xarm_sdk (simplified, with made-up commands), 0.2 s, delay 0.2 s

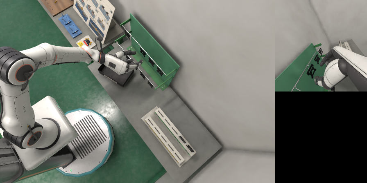R 728 40 268, 90 -4 -44, -4 -100 3, 28, tips 21 32 177, 22 101 178, 9 61 105, -14 57 94, -30 56 85. Base. Camera 434 -340 1186, 18 22 -96, 79 -61 0
arm.set_servo_cartesian([727.9, 40.1, 268.3, 176.2, -63.7, 1.4])
arm.set_gripper_position(176)
arm.move_thumb(21.0, 32.0, 176.7)
arm.move_index(21.9, 101.5, 178.5)
arm.move_middle(8.8, 61.5, 105.0)
arm.move_ring(-13.9, 57.3, 93.7)
arm.move_little(-30.5, 55.7, 84.8)
base.move(0.0, 0.0, 0.0)

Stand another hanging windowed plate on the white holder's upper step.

arm.set_servo_cartesian([731.2, 40.9, 268.8, 176.2, -63.7, 1.4])
arm.set_gripper_position(175)
arm.move_thumb(20.9, 32.0, 176.8)
arm.move_index(21.7, 101.3, 178.4)
arm.move_middle(8.7, 61.7, 105.4)
arm.move_ring(-14.4, 57.8, 93.3)
arm.move_little(-30.2, 55.6, 84.1)
